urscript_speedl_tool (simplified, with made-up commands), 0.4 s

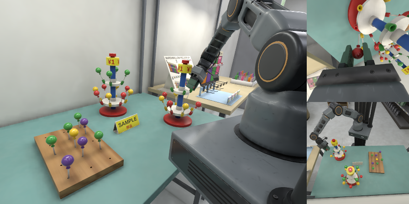R 222 199 845, -41 89 -18, -55 -40 -74, 27. Base. Camera 365, 2 34 94, 100 -7 0

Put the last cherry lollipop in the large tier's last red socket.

speedl(in_tool([0.017, -0.008, 0.031, -0.02, -0.02, 0.06]), a=5)
rq_move(196)
set_base([0.000, 0.000, 0.000])
